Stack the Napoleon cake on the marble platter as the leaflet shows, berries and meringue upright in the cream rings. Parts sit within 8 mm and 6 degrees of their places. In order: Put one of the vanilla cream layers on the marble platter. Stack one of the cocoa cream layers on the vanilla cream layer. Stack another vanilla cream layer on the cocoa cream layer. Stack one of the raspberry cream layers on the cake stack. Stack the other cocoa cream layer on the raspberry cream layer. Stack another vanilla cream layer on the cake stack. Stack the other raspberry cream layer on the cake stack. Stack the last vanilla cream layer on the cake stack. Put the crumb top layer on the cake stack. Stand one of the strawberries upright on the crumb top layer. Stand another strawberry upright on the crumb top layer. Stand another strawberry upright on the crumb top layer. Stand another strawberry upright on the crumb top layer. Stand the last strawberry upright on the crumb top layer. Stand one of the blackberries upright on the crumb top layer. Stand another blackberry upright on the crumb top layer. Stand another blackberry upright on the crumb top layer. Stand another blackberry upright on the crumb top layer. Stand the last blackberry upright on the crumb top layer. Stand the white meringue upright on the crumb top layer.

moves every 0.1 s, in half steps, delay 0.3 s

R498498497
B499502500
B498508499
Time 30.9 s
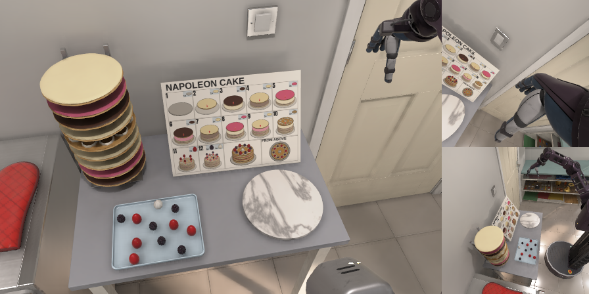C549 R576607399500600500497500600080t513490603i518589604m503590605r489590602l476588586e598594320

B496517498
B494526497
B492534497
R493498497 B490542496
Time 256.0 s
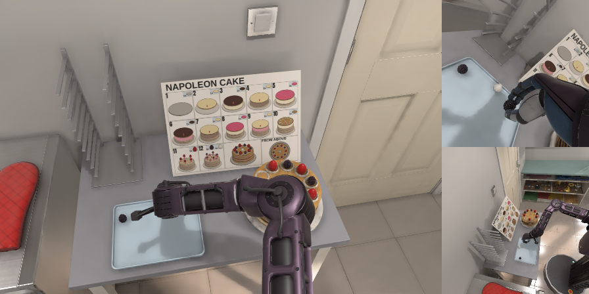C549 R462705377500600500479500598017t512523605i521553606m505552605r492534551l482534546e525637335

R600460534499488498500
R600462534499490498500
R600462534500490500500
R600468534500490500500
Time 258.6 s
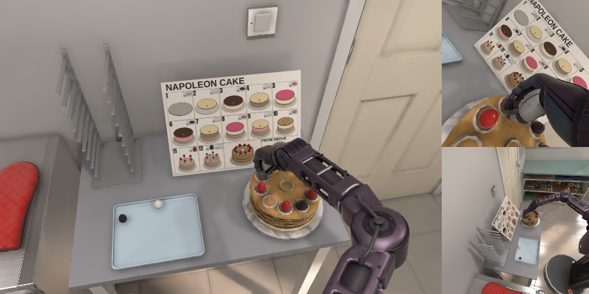C549 R525699399500600500459500591017t511523605i520553606m505552605r492535551l482534546e562640320

Rt501495500i499505500m500506500
Ri500506500r500500502l500500501
Rt501499500i500503500
Rt501501499l500500501
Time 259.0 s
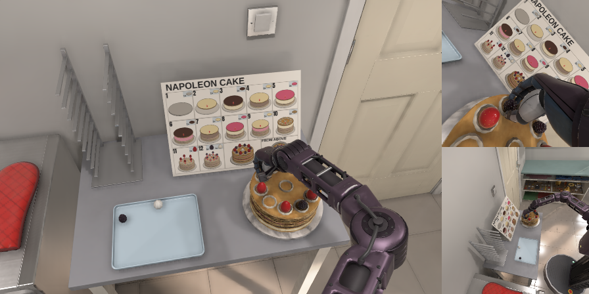C549 R525700399500600500459500591020t511521605i520554606m505554605r492535551l482534546e562640320

R499496498t501502499r500500502l500500501
R499484498l500500501
R496470498l500500501
R489454495i500500499r500499501l501499502
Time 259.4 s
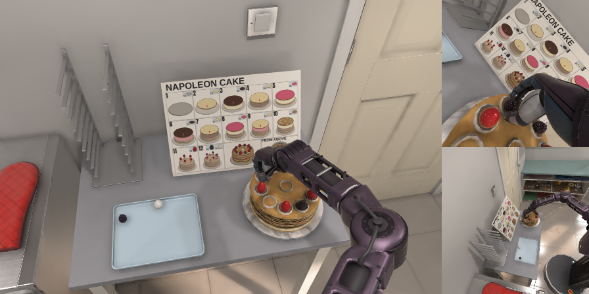C549 R525700399500600500459500591027t512519605i520559606m505558605r492535553l482534547e562640320

R478446493t500497500i500502499m500503500
R451460487l500500501e486468507
R421482483l500500501e476470511
R399500478e462478523
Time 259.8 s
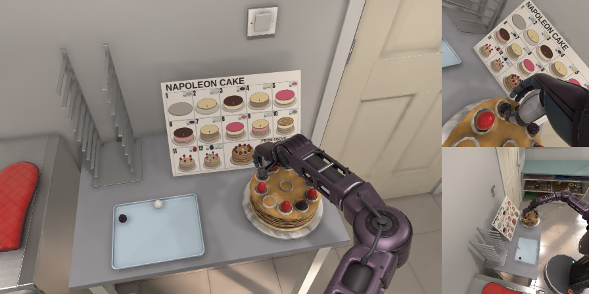C549 R524694399500600500459500591026t513520604i519559605m505559605r492534555l482533549e563638319

R388508476e455482526
R384512474
R385518471
R385522471
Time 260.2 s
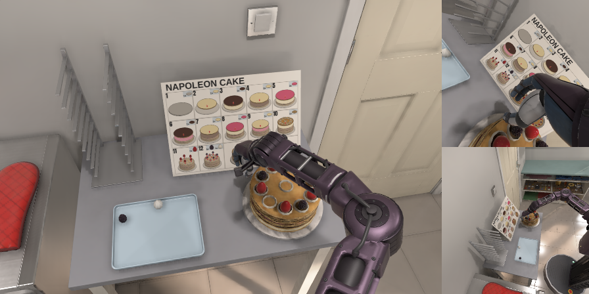C549 R505691395500600500459500591031t512517604i520561605m505561605r492534555l482533550e555631323

R387524474e431504529
R385524476e425508528
R384526474e418510526
R387524474e416516522
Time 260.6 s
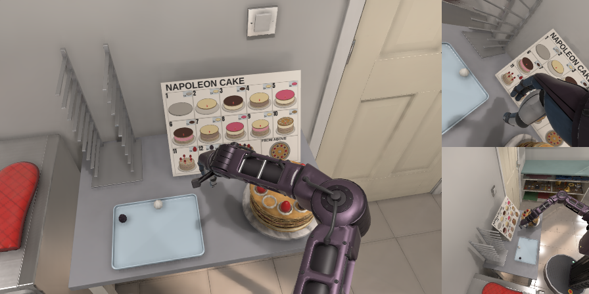C549 R484695391500600500459500591031t512517604i520561605m505561605r492534555l482533550e546631328

R386526473e413520517
R389524473e410520512
R389526473e408524506
R386524473e407540502
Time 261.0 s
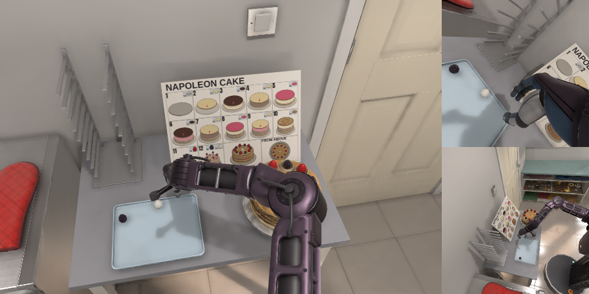C549 R458701386500600500459500591032t512517604i520561605m505561605r492534555l482533550e524634335

R387526474501500502500e411560497
R401534477
R424540483e438570486
R457538490e468568488
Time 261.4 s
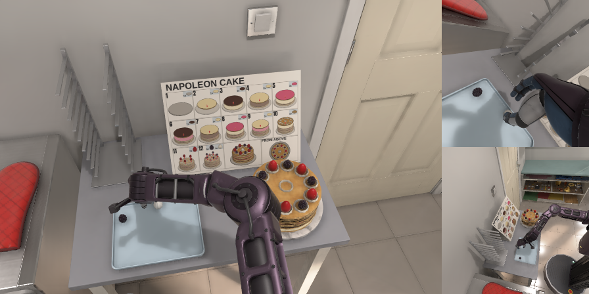C549 R438705381500600499459501591032t512517604i520561605m505561605r492534555l482533550e510639336

R484534494e486556493
R499520498e498532497
Re502512499
hold
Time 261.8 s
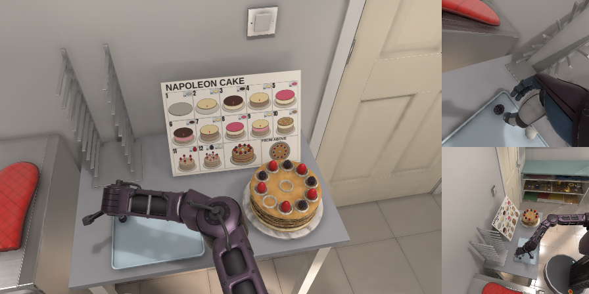C549 R424713379500600499459500591032t512517604i520561605m505561605r492534555l482533550e496653334

hold
R499508498
R499518498e499522496
R498530497e496536493
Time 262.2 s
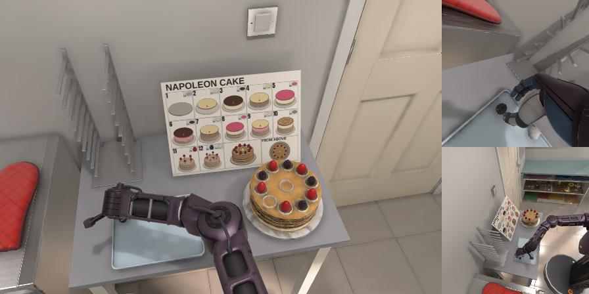C549 R424715379500600500459500591032t512517604i520561605m505561605r492534555l482533550e496656333

R501536497e499542491
R501532497e499538491
R502524499e496530493
R499512498
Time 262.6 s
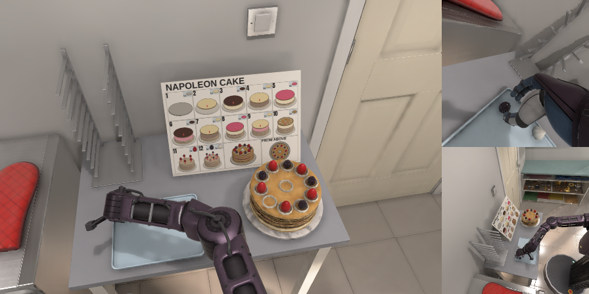C549 R424720379500600500459500591032t512517604i520561605m505561605r492534555l482533550e496660332

hold
R499500498
Rt500505500i500496500m500495500
hold
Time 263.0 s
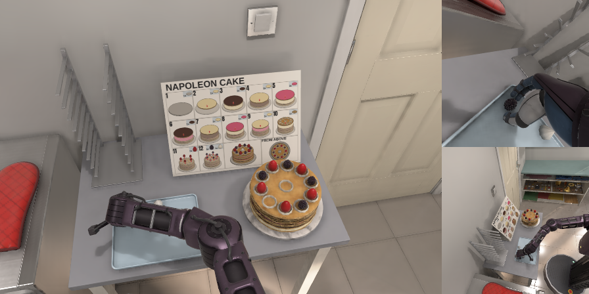C549 R424724379500600500459500591032t512517604i520561605m505561605r492534555l482533550e495666331

Rm500495500
Rt500504500i500496500m500495500
Rm500495500
Rt500503500i500496500m500495499
Rt500499500i500496500m500499499
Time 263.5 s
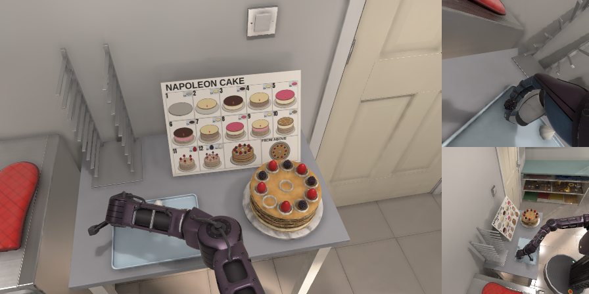C549 R424724379500600500459500591023t513521604i519557605m505557605r492534555l482533550e495666331

Rt500502500i501500500m500499499
R501496497t500505499i500500499m500498500r500500498l500500498
R499486498i500501500m500498500e503502501
R500472500i499499500m500497499r500500497l500500498e506502501
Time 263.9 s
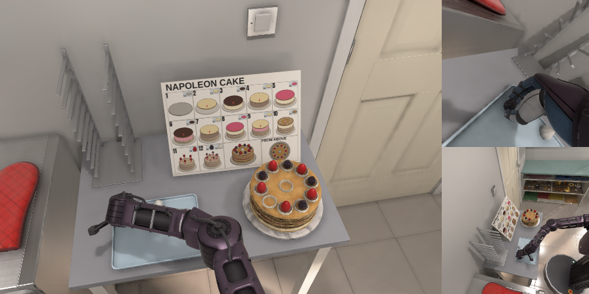C549 R424724379500600500459500591018t513522605i520554605m505553605r492534555l482533550e495666331

R503450498i499498500l500500498
R512434497500502500500r500501498
R532438498500510500500m500497499
R557452498500516500500l500501499e553466518
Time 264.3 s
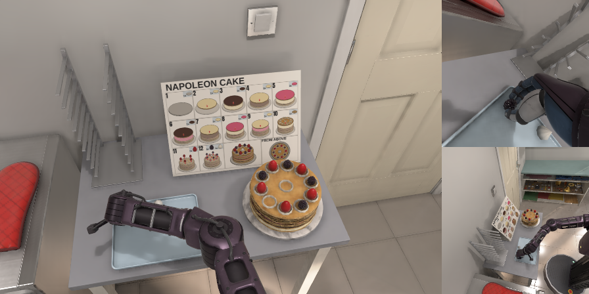C549 R424721379500600500459500591018t513523604i520555605m505553606r492534553l482533548e496666331

R582464501500522500500e572468517
R601468500499526498500e587454514
R610470499499530498500e584436511
R611470498499530498500e584428504
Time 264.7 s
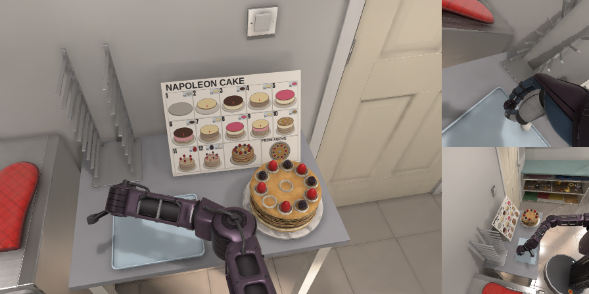C549 R430710378499600500465500594017t513523604i519554605m505552605r492535551l482533547e504661334

R611470498499530498500
R611470498497530499500
R611470501498530501500
R613468499500532500500
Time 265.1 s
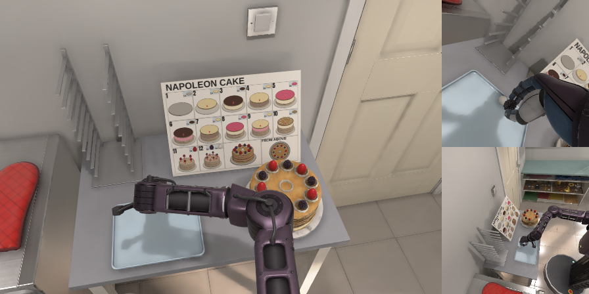C549 R455702378500600501486499599017t513523604i519554605m505552605r492535551l482534546e526647335

R613468499499532498500
R610470499499530498500e544366468
R610470499499530498500e538352463
R618466501499534498500e545394456
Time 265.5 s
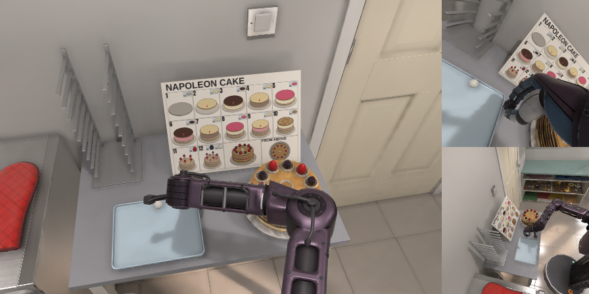C549 R475697378499600501505499600017t513523604i519554605m505552605r492535551l482534546e539645332

R617476499497530499500e562464456
R615482500499526498500e568492457
R611490501499524498500e563500458
R598496499500522500500
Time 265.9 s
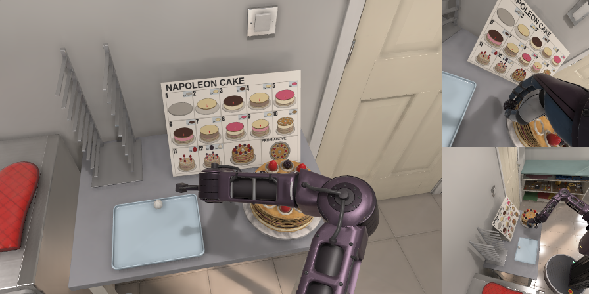C549 R498691378500600501526500596017t513523604i519554605m505552605r492535551l482534546e549625325

R577508499500516500500
R555520499499512498500
R528528498
R509526499
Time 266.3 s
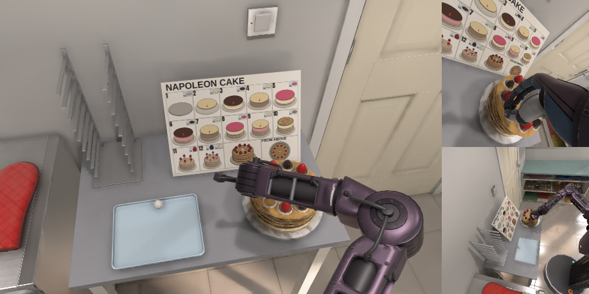C549 R521689378499600500543500590017t513523604i519554605m505552605r492535551l482534546e562624316

R499518498
R499506498502500499500
hold
hold
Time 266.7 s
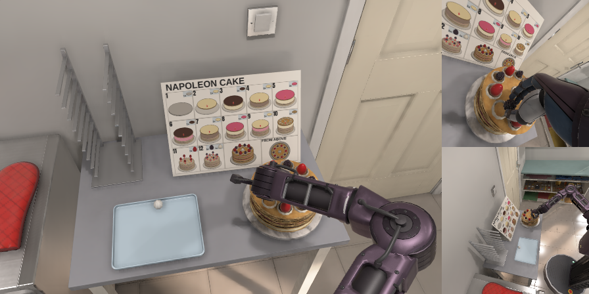C549 R529694378500600500547501588017t513523604i519554605m505552605r492535551l482534546e566627314

R496506498
R494514499
R494520499
R496520498
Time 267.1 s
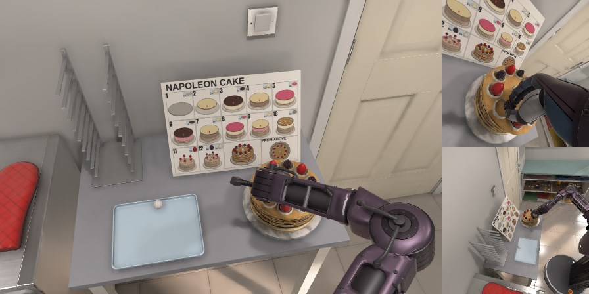C549 R529695378500600500547500588017t513523604i519554605m505552605r492535551l482534546e566628314

R498516497
R498512497t500503499e498498501
Rt500501500i500499500m500499500e497498502
R497500499t500499500i500501500m500501500
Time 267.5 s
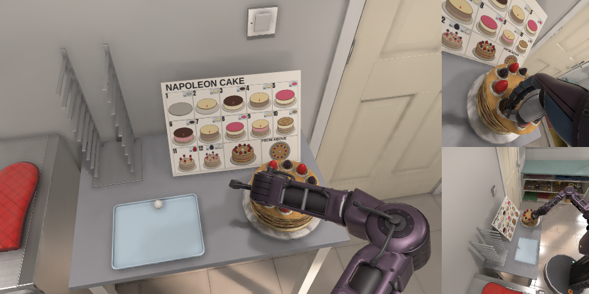C549 R528699378500600500547500588017t513523604i519554605m505552605r492535551l482534546e565630315

Rt500497500i500504500m500504500
Rt500497500i500504500m500504500
Rm500504500
Rm500503500r500500502l500500501
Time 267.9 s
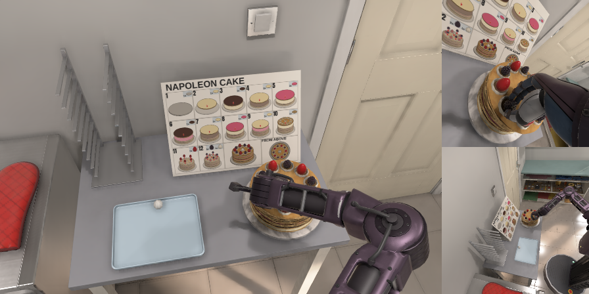C549 R528700378500600500547500588019t513522604i519554605m505553605r492535551l482534546e565630316

hold
R499496498l500500501
R499486498r500500502l500500501
R496474498r500499502l501499503
R492458498r500499502
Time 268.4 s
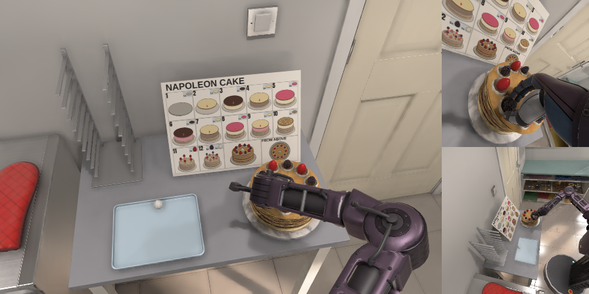C549 R528700378500600500547500588026t512519604i519558605m505558605r492535553l482534547e565630316

R484448501500498500500t500497500i500504500m500504500
R462458504500496500500
R438478508500494500500e462482526
R412496513500490500500e445490539
